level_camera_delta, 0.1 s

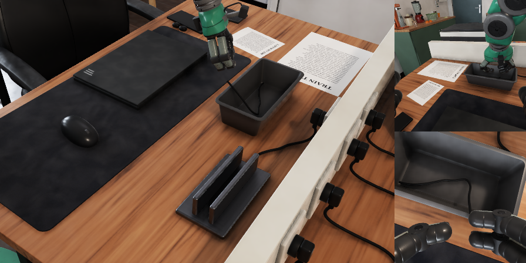R 107 562 907, 39 91 -16, -22 -8 -97, 16, tips 0 -17 129, 12 16 130, -12 16 131. L -174 387 1084, 97 22 -13, -16 16 -97, 126, tips 0 75 145, 12 -74 147, -12 -74 147. Camera 683, 3 65 76, 100 -5 0

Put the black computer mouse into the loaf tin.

R503510502503517503501t500499500i500501500m500501500 L500500500500500500500
